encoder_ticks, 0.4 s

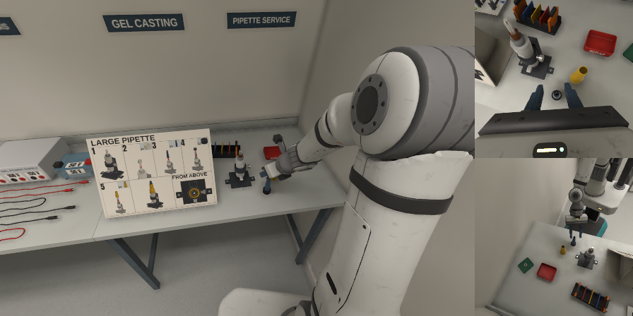R joints -3 14 131 79 18 74, 540 97 119, 48 34 -81, 59 -81 1, 42. Torso joints 432. Camera 6 159 670, 73 8 -67, 11 -99 0
2009,2205,3542,2950,2255,2887,42,432

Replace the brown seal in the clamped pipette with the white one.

1922,2174,3435,2589,2284,3323,42,432
